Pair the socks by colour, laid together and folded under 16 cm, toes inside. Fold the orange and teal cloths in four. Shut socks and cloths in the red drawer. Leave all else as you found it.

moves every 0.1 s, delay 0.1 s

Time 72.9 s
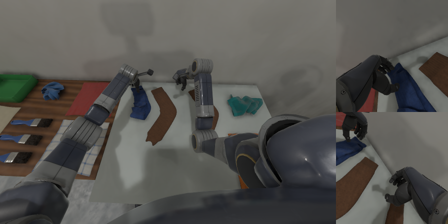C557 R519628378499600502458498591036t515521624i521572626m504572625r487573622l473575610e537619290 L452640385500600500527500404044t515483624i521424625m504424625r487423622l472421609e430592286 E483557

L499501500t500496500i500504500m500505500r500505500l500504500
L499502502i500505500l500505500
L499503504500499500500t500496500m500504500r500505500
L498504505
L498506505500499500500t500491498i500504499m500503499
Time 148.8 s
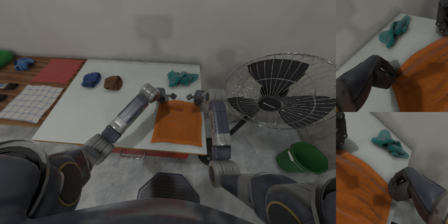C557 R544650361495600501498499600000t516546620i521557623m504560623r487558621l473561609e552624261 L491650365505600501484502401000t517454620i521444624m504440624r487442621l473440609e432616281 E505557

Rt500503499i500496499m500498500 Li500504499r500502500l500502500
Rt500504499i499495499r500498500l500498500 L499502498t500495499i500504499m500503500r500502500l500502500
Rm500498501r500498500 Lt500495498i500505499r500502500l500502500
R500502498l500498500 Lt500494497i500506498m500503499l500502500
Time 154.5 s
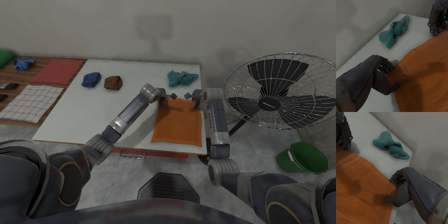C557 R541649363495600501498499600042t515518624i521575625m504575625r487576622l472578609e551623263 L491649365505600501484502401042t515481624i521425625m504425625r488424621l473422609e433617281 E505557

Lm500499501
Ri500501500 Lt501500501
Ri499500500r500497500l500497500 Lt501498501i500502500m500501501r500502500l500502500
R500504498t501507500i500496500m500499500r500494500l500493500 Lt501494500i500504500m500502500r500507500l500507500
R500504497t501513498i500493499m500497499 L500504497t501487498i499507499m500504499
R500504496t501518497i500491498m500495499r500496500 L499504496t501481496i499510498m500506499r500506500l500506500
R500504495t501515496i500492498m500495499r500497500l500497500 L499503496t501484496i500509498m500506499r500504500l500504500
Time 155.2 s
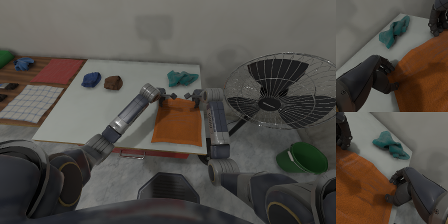C557 R541649362495600501498499600035t515523624i521572625m504574625r487571622l472572609e551623262 L491649364505600501484501401034t515477624i521429625m504427625r488430621l473428609e433617281 E505557

R500503495t501510498i500493499m500495500r500496500l500497500 L499503496t501490497i500507499m500505499r500504500l500504500
R500502495t501506499m500496500r500496500l500496500 L500502495t500494499i500505500m500505500r500504500l500504500
R501502495i500496500m500497501r500496500l500496500 L500502495r500503500
R501502495t500504499i500495499m500496500r500496500l500496500 L500502495t500495499i500505499m500503500r500503500l500503500
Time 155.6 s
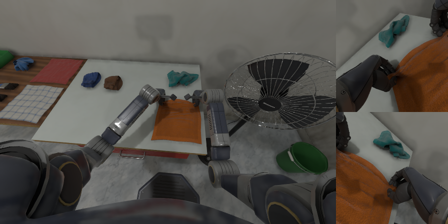C557 R541650361495600501498499600012t516538621i521563624m504567623r487566622l472568609e551624261 L491650363505600501484502401012t516462621i521436624m504434623r488435621l472433609e433617279 E505557

R500502494t500504499l500497500 L499502495t501494499i500507499m500503500r500504500l500504500
R500502494t500504499i500496499m500496500r500497500l500497500 L499502495t501494498i500507498m500503500
R500502495t500504499i500496499 L499502495t501493498i500507498m500503500r500503500l500503500
R500502495m500497500r500498500l500498500 L499502495i500507498m500503500
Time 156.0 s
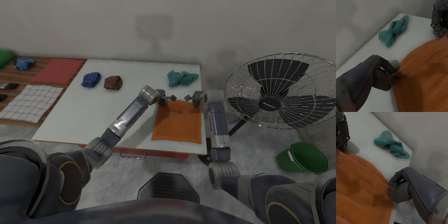C557 R541650359495600501498499600007t517540621i521560623m504564624r487562622l472564609e551624259 L491650362505600501484502401009t516461622i521438625m504437624r488439621l472437609e432618278 E505557

R500503495t500504499i499496500r500498500 L499502495m500503500
R500503495m500497500l501498500 L500502495t501492498i499507499r500501500l500501500
R501502495t500505499i500496499 L500503495m500503499r500501500
R501503495t500506499i500495499m500497500r500498500l500498500 L500503495t501491497i499508498r500502500l500502500
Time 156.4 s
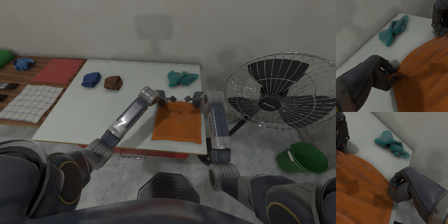C557 R541650358495600501498498600005t517541621i520559624m504562624r487560622l472562609e551625258 L490650360505600501484502401008t516462622i521438625m504439624r488441621l472439609e433619277 E505557

R501503496m500497500l500498500 L499503495i500509497m500504499
R500503496t500506498i500494499m500496500r500498500 L499503496t501491497
Rt500507497i500493498r500498500l500498500
Rt500508497i500493498m500496499r500498500l500498500 Li499508498
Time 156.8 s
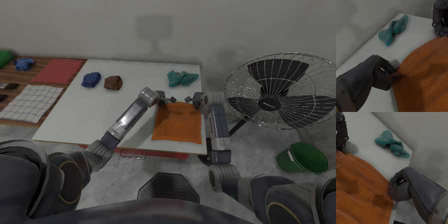C557 R541650357495600501498498600004t517541622i521559625m504561624r487558622l472559609e552625258 L490650359505600501484502401007t515461622i522439625m504440624r488443621l472441609e433619276 E505557

Lt501490497r500501500l500501500
Ri499493498r500499500
Rm501496499l500499500 Li499508498
Rr500499500 Lt502489496i499509497m500504499r500501500
Rt500509497 L500503498
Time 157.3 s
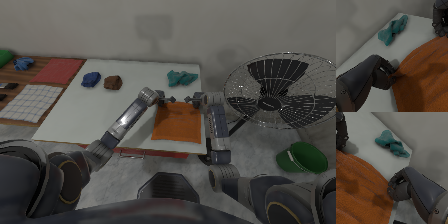C557 R541650357495600501498498600002t517541622i520558625m504558624r487555622l472557609e552625257 L490650359505600501484502401007t515462623i521440625m504440624r488444621l472442609e433619276 E505557

R501503498i500492498 Ll500501500
hold
R501501498m500497499r500499500l500499500 L499501498
R501499498t500510496i500491497 L499498498i500508498
R501496498r500499500 L499495498
R501493497l500499500 L500492498e497497504
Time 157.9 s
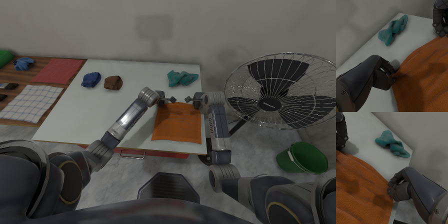C557 R541649357495600501498499600001t517541622i521558625m504557624r487554622l472556609e552625257 L490649359505600500484501401005t514461622i521441625m504442624r488445621l472443609e432619276 E505557

R500490496m500498500 L500490496i499508498r500501500e496497504
R500488495 L499488495t503489496m500503500
R499486494r500499500 L499486494l501501500
R499485493t500511496m500498499 L499486493t503488496r500501500
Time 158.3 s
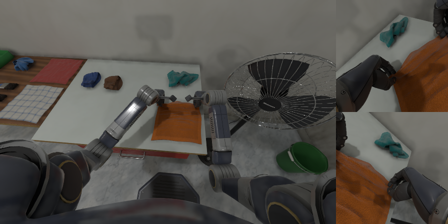C557 R541645355495600501498499600001t517541622i521558625m504556624r487554622l472555609e551625257 L490645357505600500484501401004t514461622i521442625m504443624r488446621l472443609e431618277 E505557

R500486492i499491497 L500486492i499508497m500503499l500501500
R500487492 L500487493t503487496l500501500
R500490494m500498499 L500490494r500501500
R499493496l500499500 L499493496i500508497
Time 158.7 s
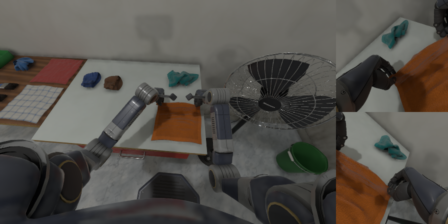C557 R541639352495600501498499600001t517541622i521558625m504556624r487553622l472555609e551625258 L490639355505600500484501401004t513461623i521443625m504443624r488446621l472444609e431618277 E505557

Lm500504499l500501500
R500499498 L500499499
Li499508498
Lt503487495r500501500
Lt503486495
L500499498i500508497l500501500
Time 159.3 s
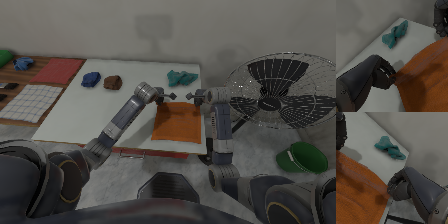C557 R541638351495600501498499600001t517541622i521558625m504556624r487553622l472554609e551625257 L490638354505600500484501401003t513461623i521444625m504444625r488447621l472446609e431618277 E505557

R500498497 L500497496m501504499r500501500
R500496494 L499496494
R500493489 L499494490
R499492486 L499492486t503485495i499508497
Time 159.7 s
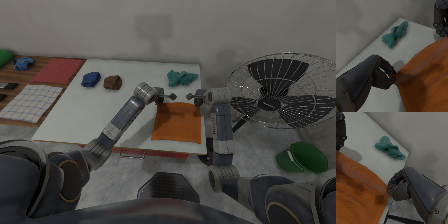C557 R541637350495600501498499600001t517541622i521558625m504556624r487553622l472554609e551625257 L490637352505600500484501401003t514462623i522444625m504444625r488448622l472446609e431618276 E505557

R499491483 L499491484
R499491481 L499491483
R498493481 L498493482m500505498r500501500
R498496482 L498495482
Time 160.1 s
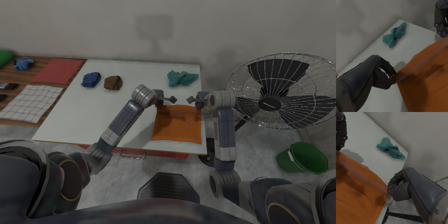C557 R541633343495600501498499600001t517541622i521558625m504556624r487553622l472554609e552626253 L489633346505600500484501401003t514461624i521444625m504444625r488448622l472447609e432620273 E505557

R498498483 L499497483
R498500483 L500499484i499509497l500501500e500504489
R498501483 L500501483e501504487
R497501482 L500502482e503506484
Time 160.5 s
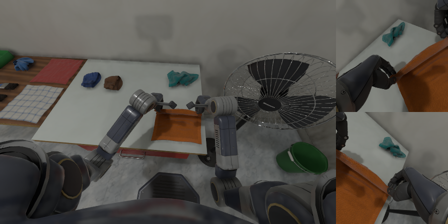C557 R540633336495600501498499600001t517541622i521558625m504556624r487553622l472554609e552627248 L489633339505600500484501401003t513461624i521444625m504444625r488449622l472447609e432622268 E505557

R497502482 L500503482
R497504482 L500503483t503484494
R497504484 L500504484
R498504485 L500505485
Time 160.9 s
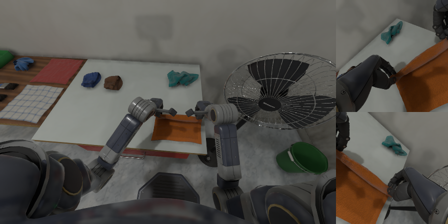C557 R538634328495600501498499600001t517541622i521558625m504556624r487553622l472554609e553628240 L489634332505600500484501401003t513461624i521444625m504444625r488449622l472447609e435625260 E505557

R498505485 L499506485
R498507485 L499507485
R499510485 L499510486
R499513485 L500512486
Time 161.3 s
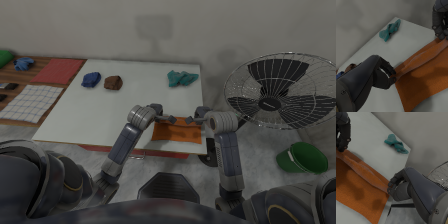C557 R538637322495600501498499600001t517541622i521558625m504556624r487553622l472554609e554628233 L488637325505600500484501401003t513461624i521444625m504444625r488449622l472447609e441627248 E505557

R499514485 L500513486
R499513486 L499514487
R500513488 L498513488
R499512490 L499511490
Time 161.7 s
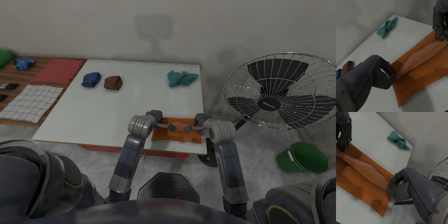C557 R537643316495600501498499600001t517541622i521558625m504556624r487553622l472554609e556627223 L488643320505600500484501401003t513461624i521444625m504444625r488449622l472447609e455626230 E505557

R499508493 L499509493e514492482
R499505495 L499506495
L499503497
hold
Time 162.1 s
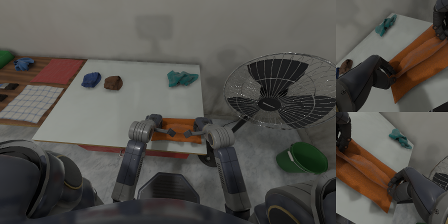C557 R537647314495600501498499600001t517541622i521558625m504556624r487553622l472554609e557626218 L488646318505600500484501401003t513461624i521444625m504444625r488449622l472447609e462623222 E505557

hold
R500501500 L499501500
R500502499 L500502500
R500503499 L500503499
R500503499t500511496 L499504499
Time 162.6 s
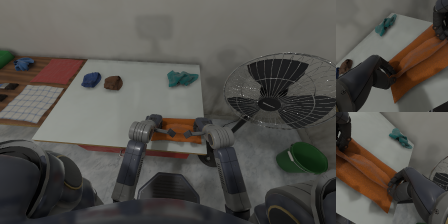C557 R537647314495600501498499600001t517541622i521558625m504556624r487553622l472554609e557625217 L488647318505600500484501401003t513461624i521444625m504444625r488449622l472447609e462623222 E505557

Rt499507498i499494498m500499500r500502500l500502500 L499503499t503489497i500506498m500503499r500498500l500498500
R499501498t498497501i500500499m500504501r500507500l499507500 L500502498t502499499i500500499m500499499r500493500l500493500
R499501497t498490502i500504500m500506501r500508500l501508500 L499502497t501506500i500494500m500494500r500493499l500490500
R499501497r500507500l500507500 L499501496t501505500i499495500m500496500r500492500l500493500
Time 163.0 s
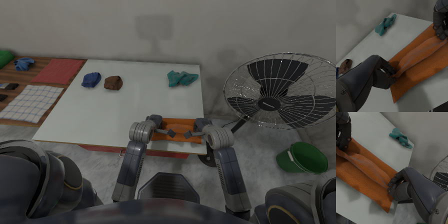C557 R537648314495600501498499600002t516541623i521558625m504557624r487555621l472557609e557625217 L488648318505600500484501401004t514462624i521444625m504443625r488447621l472445609e462623221 E505557

R499500497t499489501i500508500m500509501r500507500l500508500 L500500496t501510501i499491501m500491501r500491500l500492500
R500500496t500495500l500505500 L500500496t500506501m500492501r500493501l500494500
R500501496t500494500i500510500m499511501r500506500l501506500 L500501496t500506500i500490500m500490500r500493500l500493500
R500500497m499509501 L500501497t500503500m500492501
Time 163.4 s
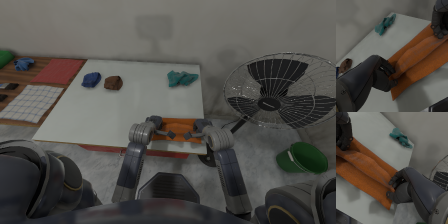C557 R537648313495600501498499600021t515529624i521565625m504564624r487565621l472567609e557625215 L488648316505600500484501401021t515471624i520435625m504436625r488436621l472434609e463622219 E505557

R499500497t500495500i500509500m499510501r500505500l500505500 L500500497t500505500i500491500m500490501r500495500l500495500
R499501497m500508501 L499500496
R500501496m500505501 L499500495i500496500
R500500493i501501501 L499501493t500501500
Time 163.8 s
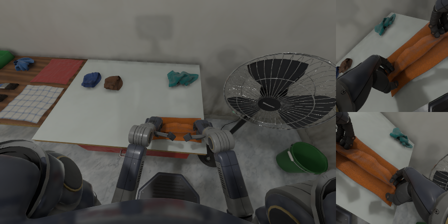C557 R537648311495600501498499600035t515524624i521574625m504574625r487570621l472572609e558624214 L488648315505600500484501401035t515476624i521426625m504426625r488430621l472428609e464621217 E505557

R500500492i501499501m500501501 L498501492i501501500m500500501
R499501492i500497501m500498501 L498500492i501503500m500502500e498497492
R499501492i500496500m500497501 L499500492i500504500m500503500e495499493
R499501491i500495500m500496500 L499501492i500504500m500503500e494498493
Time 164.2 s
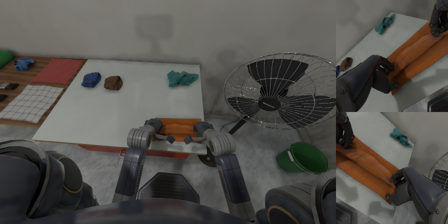C557 R537648309495600501498499600038t515523624i521575626m504576626r487571621l472572609e558623211 L487648312505600501484501401037t515477624i521425625m504425626r488429621l472428609e465619213 E505557

R500501491m500496500 L499501492i500504500m499503500e495498493
R500501491i500496500m500496500 L498501492m499503500e495498493
R500501492i500497499 L498500492i500503500m500503500e495498493
R500501492m500498500 L498500492e495497493
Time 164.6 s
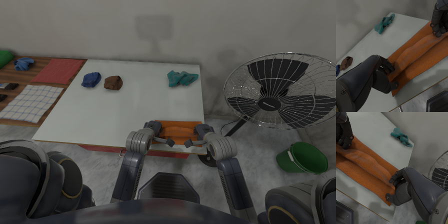C557 R537647305495600501498499600033t515523624i521571626m504571626r487571621l472572609e559622207 L487648309505600500484501401034t515477624i521429625m504428625r488430621l472428609e462618210 E505557

R500501492i499499499 L498501492i499502500e497496493
R500501491 L499501492
R501501491 L499500492
R501501492 L498500493
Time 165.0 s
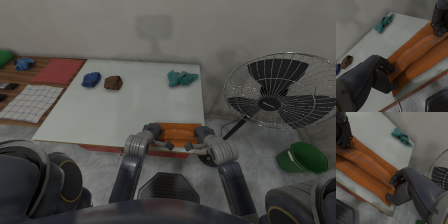C557 R537647302495600501498499600031t515523624i521569625m504570626r487571621l472572609e560620204 L486648306505600500484501401032t515477624i521430625m504430625r488430621l472428609e461616207 E505557

R501501492 L498501493
R500501492m500500499 L498501493
Ri500501501 L499500495
Li501500500
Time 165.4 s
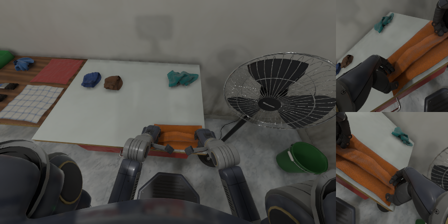C557 R537647299495600501498499600031t515523624i521569625m504570625r487571621l472572609e561618200 L486648303505600500484501401032t515477624i521430625m504430625r488429621l472428609e461614203 E505557

Ri501501501
hold
R500500499t500496500i501505500m500504500r500504500l500505500 Lt500496500i500505500m500504500r500504500l500505500
R501496499t500495500i500507500m499506501r500505500 L500497500t500495500m500505500r500505500
R501492500i500507500m499506501l500504500 L500493500t500495500i499506500m500505500r500505500l501505500
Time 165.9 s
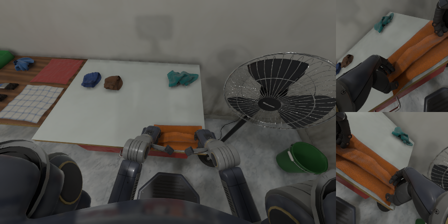C557 R537647299495600501498499600033t515522624i521570626m504571625r487572622l472574609e561618200 L486647302505600500484501401030t515476624i522431626m504431625r488430621l472429609e461613203 E505557

R501488500i500505500m499504501 L500489500t500495500m500504500r500504500l501503500
R502486500i500501500m500501500 L501487501499500500500t500496499i500503499m500501500r500506500l500506500
R502488499500498500500i500498500m501499500 L502489503t500498500i500501500m500501500r500501500l500501500
R503491499500497500500 L502491506499499500500t500497499i500503500m500501500r500505500l500505500
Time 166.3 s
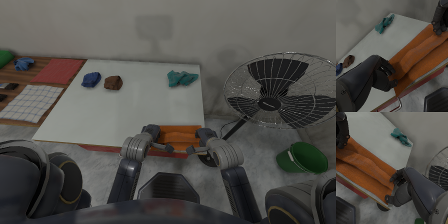C557 R538643298495600501498499600044t514518624i521578626m503577626r487576622l472578609e560619201 L486643302505600500484500401018t515470624i521437625m504436625r488437622l473435609e461615205 E505557

R504493498500495500500 L504493509499499500500t500502500i500499500m499500500r500499500l500499500
R504493498500492499500 L506494511499499501500t500501500i500499500m500501500r500498500l500498500
R504493498501490499500 L508494513499499501500
R505493497501488500500 L508494514499499501500
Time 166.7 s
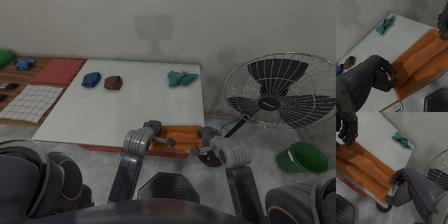C557 R540639298495600500490499600042t515518624i521575626m504576626r487576622l472578609e560619202 L488640306504600498485499401017t515469624i521438625m504437625r488438622l472436609e460620214 E505557

R506494496500487499500 L508496513499498500500
R506493496500485499500 L509498511499498500500
R506494496500484499500 L511499509499499500500
R506494496500483499500 L514501507499499501500
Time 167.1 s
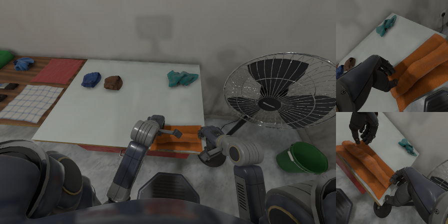C557 R542637296496600500471499596042t515518624i521575626m504576626r487576622l472578609e558620204 L492638312503600497488497401017t515470624i521437625m504438625r488436622l472435609e454626229 E505557

R506495496500482499500 L518503506498498501500
R506495496501482499500 L522504505e467496566
R506495496501483499500 L524504505499498500500e486492554
R506495495500483499500 L527504503499498500500
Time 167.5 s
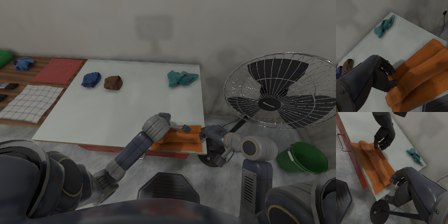C557 R545634295498600500447499585042t515518624i521575626m504576626r487576622l472578609e556623209 L499640315502600495490495401017t515470624i521437625m504438625r488436622l472435609e439627254 E505557

R506496495500483499500 L525504502
R506497496500484499500 L522505501499499500500
R505497496500486499500 L516505500
R504497496500488500500 L510505500500499500500
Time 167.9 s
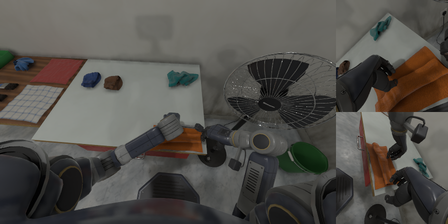C557 R548633293499600500427499569042t515518624i521575626m504576626r487576622l472578609e554626218 L510642316501600493492493401017t515470624i521437625m504438625r488436622l472435609e440623269 E505557

R503497497500490500500 L504506500
R502498498500491499500 L501506499
R501498498500494499500 L500505499
R501499498500496500500 L499504499
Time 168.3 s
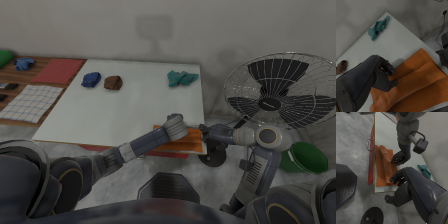C557 R549632292500600500417500556042t515518624i521575626m504576626r487576622l472578609e552627225 L513645316501600493493493400017t515470624i521437625m504438625r488436622l472435609e442623271 E505557

L499502499
hold
hold
L500501499
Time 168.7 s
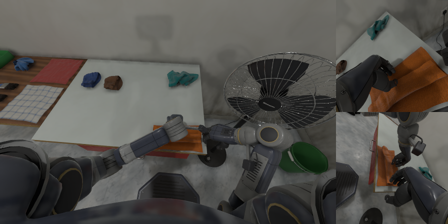C557 R550632292500600500415499553042t515518624i521575626m504576626r487576622l472578609e552627227 L513646316501600493493493400017t515470624i521437625m504438625r488436622l472435609e442623270 E505557

L500503499
L499505499
L499505499
L500505499
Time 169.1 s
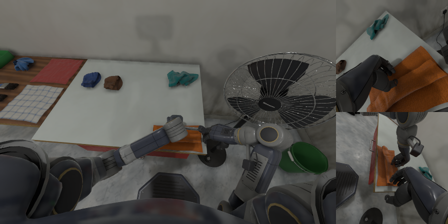C557 R550632292500600500415500553042t515518624i521575626m504576626r487576622l472578609e552627227 L513647316501600493493493400017t515470624i521437625m504438625r488436622l472435609e441624269 E505557

L500504500m500499500
hold
L499502499
Lt500499501m500498501
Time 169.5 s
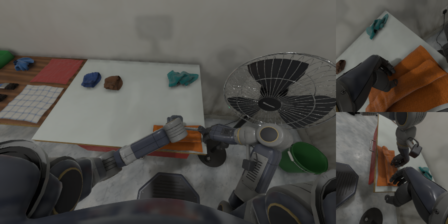C557 R550632292500600500415500553042t515518624i521575626m504576626r487576622l472578609e552627227 L513648316501600493493493400017t515470624i521438625m504438624r488437621l472435609e441624268 E505557

hold
Lt500503500i500496500m499494501r500496500l500497500
Lt500504500i500495500m499493501
L500502498501500500500t500505500i501494500m499493501r500496500l500497500
L500502497t500508501i501492501m500491502r500494500l500496500
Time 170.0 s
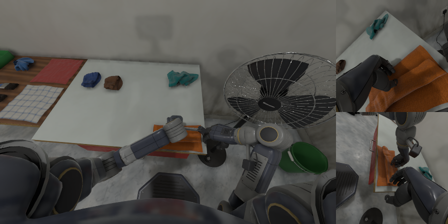C557 R550632292500600500415500553042t515518624i521575626m504576626r487576622l472578609e552627227 L513648316501600493493493400018t515469624i521436625m504436624r488434621l472432609e441624268 E505557

L499502496t500510501i501491501m500490502r500494500l500496500
L499502496t500512501i500490501m500488502r500492500l500495500
L499502496501500500500t500512500i500491500m500489501l500497500
L499502496t500514500i500489501m500488501r499493500l500496500
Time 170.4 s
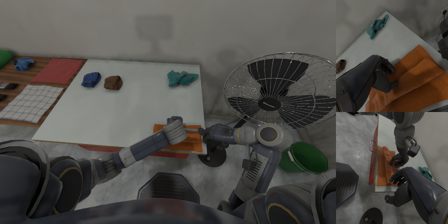C557 R550632292500600500415500553042t515518624i521575626m504576626r487576622l472578609e552627227 L513648315502600494493494400029t515474624i521430625m504430625r488428621l472428609e441625266 E505557

L500502496t500513500i500490501m500489501l500496500
L500502496501500500500t500514500i500489500m500488500r499494500l500495500
L499502496t500512499i500489499m500487500r500493500l500494500
L499502496t500510499i501490499m500489500r501498500
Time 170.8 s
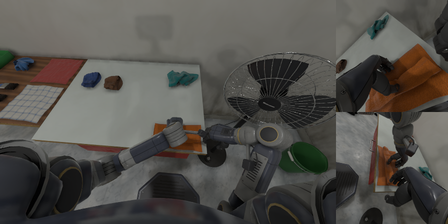C557 R550632292500600500415500553042t515518624i521575626m504576626r487576622l472578609e552627227 L513648314502600496493496400050t515486624i521422625m504421625r487420621l472422609e441625264 E505557

L499502497501500500500t500509499i501490499m500489500r501498500l501495500
L499501497t500504500i500497500m500494500r500503500l500499500
L500501496t500492501i500506501m500502501r500505500l500503500
L500501496500500500500t500483501i500511501m500507501e498500498
